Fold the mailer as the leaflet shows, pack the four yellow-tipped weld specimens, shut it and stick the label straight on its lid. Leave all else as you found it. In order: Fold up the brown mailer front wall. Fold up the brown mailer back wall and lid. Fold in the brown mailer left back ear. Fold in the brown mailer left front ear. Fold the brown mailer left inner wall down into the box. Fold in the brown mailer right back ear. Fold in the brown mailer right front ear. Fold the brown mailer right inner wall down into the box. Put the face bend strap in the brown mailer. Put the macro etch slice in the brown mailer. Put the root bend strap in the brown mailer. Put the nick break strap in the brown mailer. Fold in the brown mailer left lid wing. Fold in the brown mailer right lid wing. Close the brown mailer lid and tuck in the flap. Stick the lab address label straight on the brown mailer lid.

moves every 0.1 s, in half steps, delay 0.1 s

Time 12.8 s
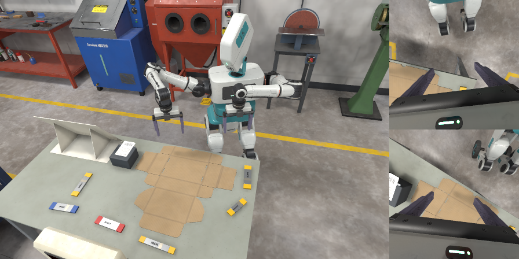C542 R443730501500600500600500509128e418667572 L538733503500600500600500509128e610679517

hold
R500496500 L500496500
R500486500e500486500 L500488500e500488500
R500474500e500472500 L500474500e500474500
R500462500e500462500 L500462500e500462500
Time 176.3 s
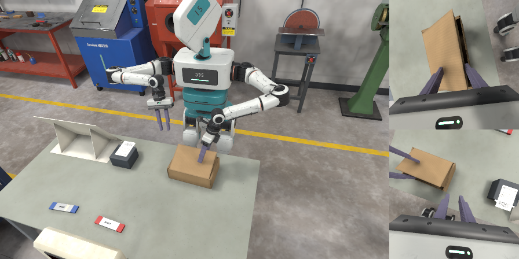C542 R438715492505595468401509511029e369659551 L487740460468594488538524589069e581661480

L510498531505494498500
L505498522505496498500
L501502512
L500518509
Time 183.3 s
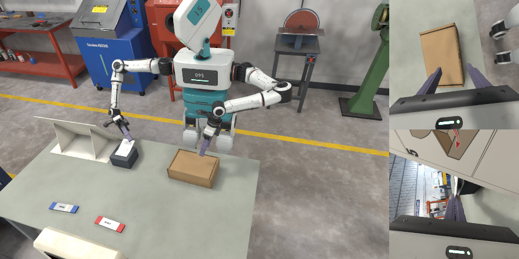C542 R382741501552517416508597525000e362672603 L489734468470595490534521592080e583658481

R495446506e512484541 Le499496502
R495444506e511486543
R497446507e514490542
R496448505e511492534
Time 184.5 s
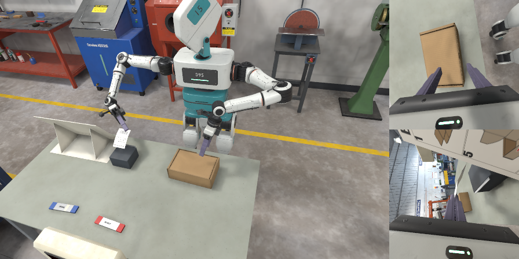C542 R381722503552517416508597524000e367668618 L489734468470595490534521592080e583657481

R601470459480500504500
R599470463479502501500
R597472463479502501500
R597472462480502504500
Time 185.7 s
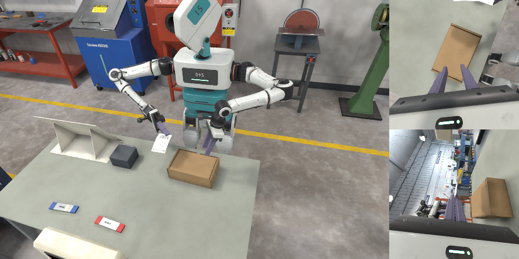C542 R445713477549499413506600502000e361677580 L490721454468595496474495596040e584655482

R595532463521502499500e536516380 L434488476533422505460e436486481
R595534463521504499500e547514381 L420498482533424505500e423490481
R587532466521504499500e553512392 L417504488532428502500
R576528469519502498500e554504408 L425502489528436502500
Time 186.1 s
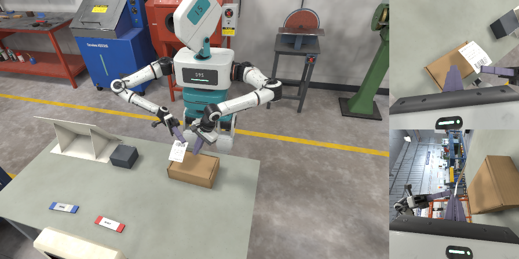C542 R467720469549511413508598517000e368681555 L476719449466594502427472562000e570652478

R551518480512502499500e542502438 L450502494519458502500
R528508491506502501500e523502469 L473502496509478500500
R511502496503500499500 L490500498503490499500
hold
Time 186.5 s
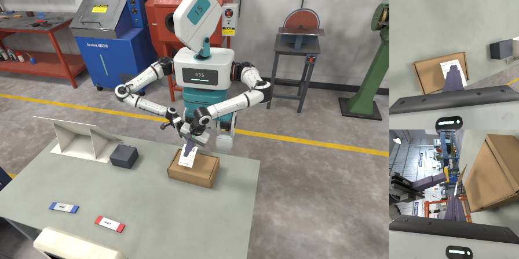C542 R476724465548517414508597524000e377682540 L466719448466594504413466535000e558652477

L501500498499500502500
hold
R499506502 L500508500
R498536504 L499544502497500501500
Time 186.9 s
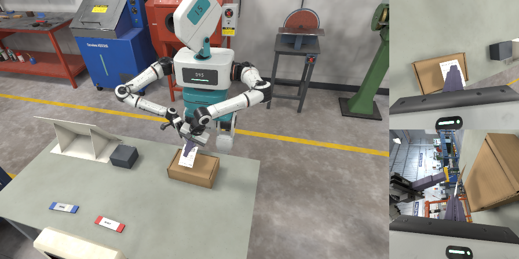C542 R476724465548517414509597524000e377683540 L466719448465594504413466535000e558652477

R498564504 L499578502
R500564504 L499560502497500501500
R501548507 L497528501
R504538511 L499546502
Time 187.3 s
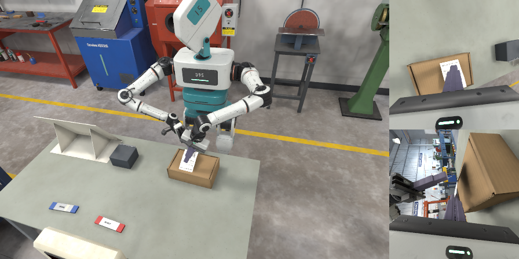C542 R476735466548517414509597524000e378690541 L466731448464593502413466536000e558657476

R504536511 L500584500
R500524504 L501578498
R499508502502500501514 L498544499
L500518500
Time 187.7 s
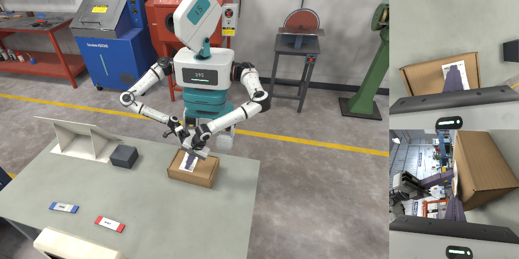C542 R477741467548517414509597524000e380695542 L466744448464593502413466536000e557664475

hold
hold
hold
hold
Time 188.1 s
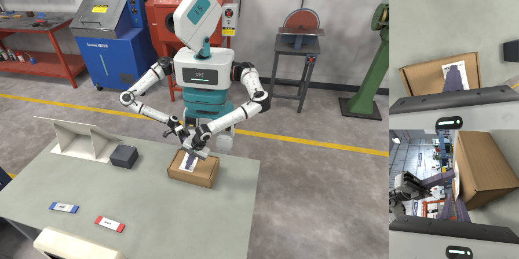C542 R477741467548517414509597524013e380694542 L466744448464593502413466536000e557664475

hold
hold
R498504504
R490500517
R478498534502500501500
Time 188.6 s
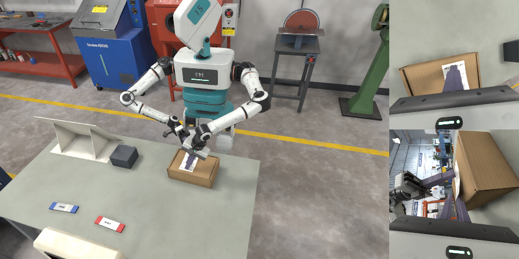C542 R477741468548517414509597524014e380694542 L466744448464593502413466536000e557664475

R464488543
R456476548 L500512500
R442466557 L500502500
R436458561 L501490503
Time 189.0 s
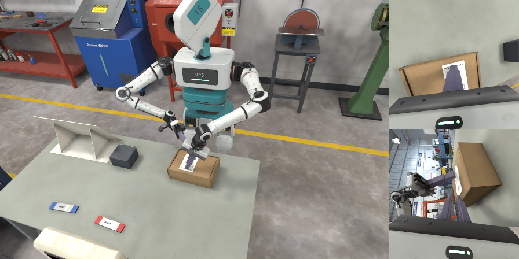C542 R469737478548518414508597525014e373691550 L466744448464593502413466536000e557664475

R457470540 L505480518
L511478534
L515494538
L516514536
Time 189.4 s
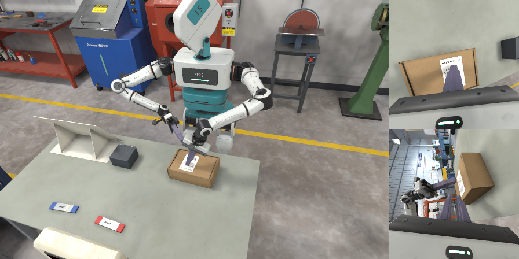C542 R461732485548518414508597525014e365685564 L467741453464593502413466536000e560662475

L509526524
L503528508
L499520502
hold
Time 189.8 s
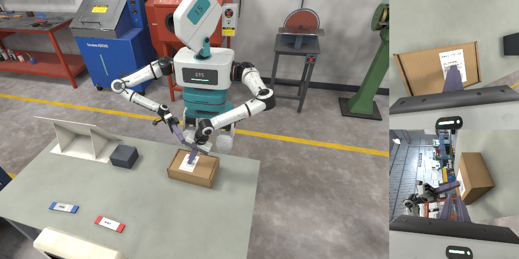C542 R461732485548518414508597525014e366685563 L469744457464593502413466536000e563662476

R498502499
L500512500
L500502500
L501490503
L505480518
L511478534
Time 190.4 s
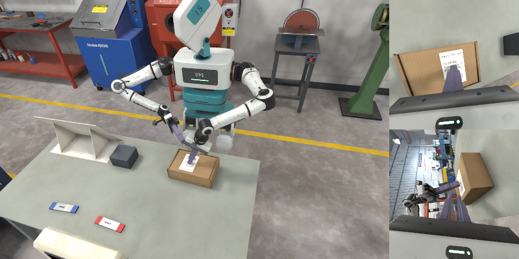C542 R461733485548518414509597525014e366685564 L469744457464593502413466536000e563662476

L514494540
L513514537e518492504
L509528524e506504501
L503528508e496512498
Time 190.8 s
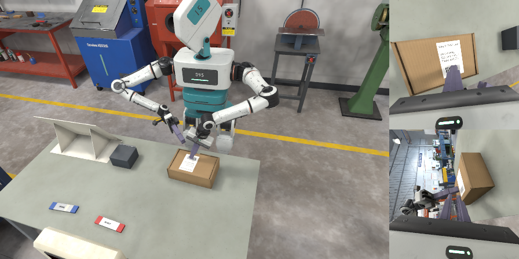C542 R461732485548518414509597525014e366685564 L472743465464593502413466536000e567659476

L500520500e496510498
Le498504499
hold
hold
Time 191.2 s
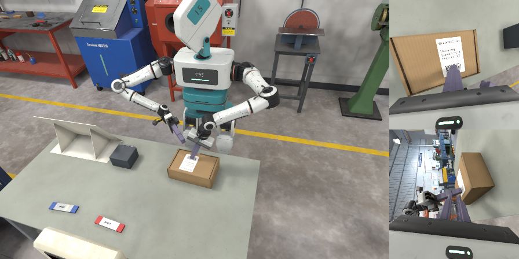C542 R461732485548518414508597524014e366685564 L472745466464593502413465536000e567660476

hold
hold
hold
R499502497
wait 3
R461482513500500500540 L516478494
R424462526500500500540e465456618 L535442487500500500540
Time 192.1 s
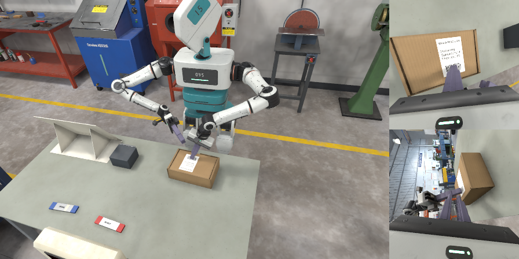C542 R461732485548518414508597524014e366685563 L472745466464593502413466536000e567660476

R410450533500500500540 L554426479499500502540
R418454530500500500538 L574436475500502500540
R450474517 L582446470501500498540
R484492506 L582450470501500498526
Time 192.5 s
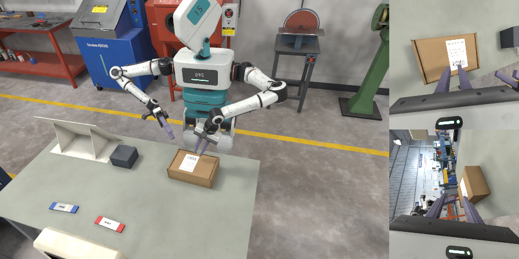C542 R444723492548518414508597525060e360675591 L483732462464593502413465536034e579655480

R498500499 L581450469
L582450470
L577452472e546490530
R500500500 L566460476e536492526
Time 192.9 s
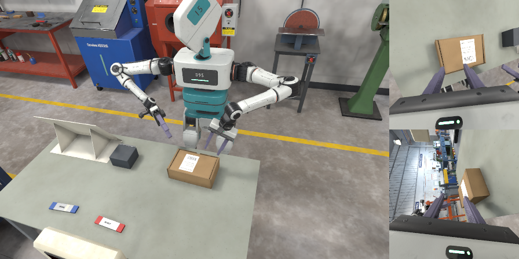C542 R442722492548518414508597525060e361674595 L501721455464593502413466536060e593654487

L545474484e523494517
L524486491
L509494495
hold
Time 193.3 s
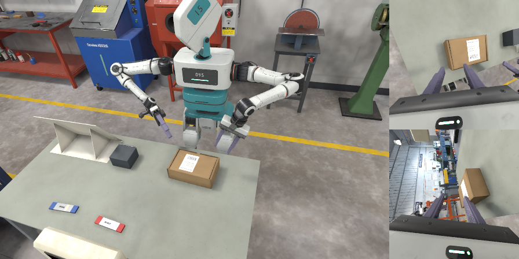C542 R442722492548518414508597525060e361674595 L512714452464593502413466536060e599652491

hold
hold
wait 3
R502500501
hold
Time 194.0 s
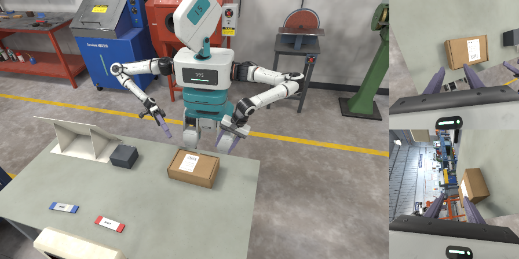C542 R442722492548518414508597525060e361674595 L512714451464593502413466536060e599652491

hold
hold
hold
hold
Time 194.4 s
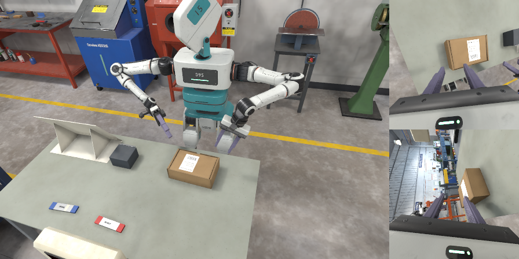C542 R442722492548518414508597525060e361674594 L512714451464593502413466536060e599652491

hold
hold
hold
hold
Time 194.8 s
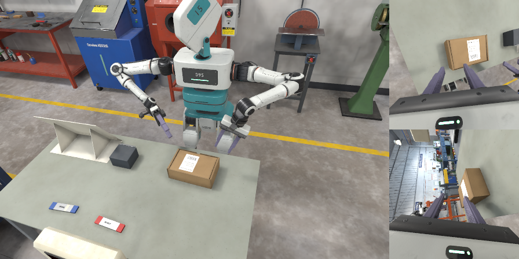C542 R442722492548518414508597525060e361674594 L512714451464593502413466536060e599652491

done
